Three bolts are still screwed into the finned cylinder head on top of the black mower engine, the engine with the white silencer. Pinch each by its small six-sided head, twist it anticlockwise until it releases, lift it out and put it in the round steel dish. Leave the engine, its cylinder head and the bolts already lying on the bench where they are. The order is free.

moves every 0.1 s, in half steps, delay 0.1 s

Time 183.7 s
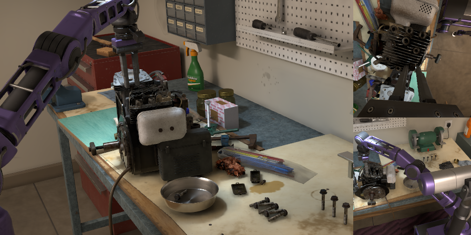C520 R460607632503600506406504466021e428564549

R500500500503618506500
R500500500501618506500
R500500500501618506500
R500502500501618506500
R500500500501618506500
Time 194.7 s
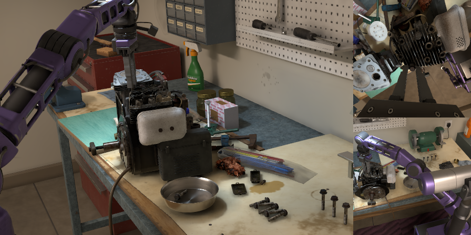C520 R460607633503600506466507406021e429564548

R500500500503618506500
R500500500503618506500
R502498498501618508500
R500500502501618508500
R500502500501618506500
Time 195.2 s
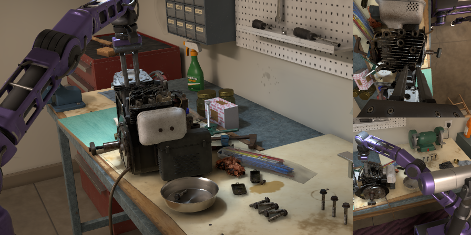C520 R460607633503600506401503488021e428563549

R498500500501618506500
R500500500501618506500
R500500500503618506500
R498500500503618506500
R500500500503618508500
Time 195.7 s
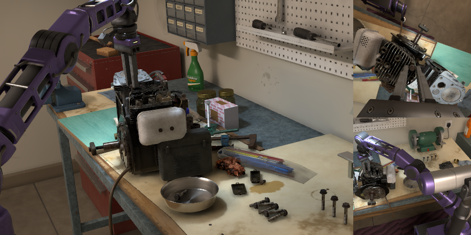C520 R460607632503600506444497583021e426563549

R500500500501618508500
R500500500501618506500
R500500500501618506500
R500500500503616506500
R502500500503618506500
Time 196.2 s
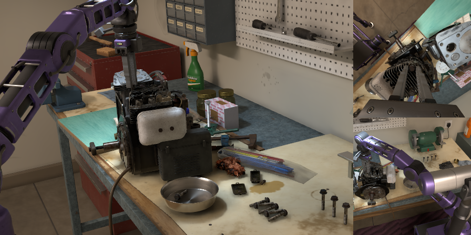C520 R460607632503600506548493587021e424563550

R500500500503618506500
R500500500501612506500
R498498500502582504500
R500500502502546502479
R500500500500508500500
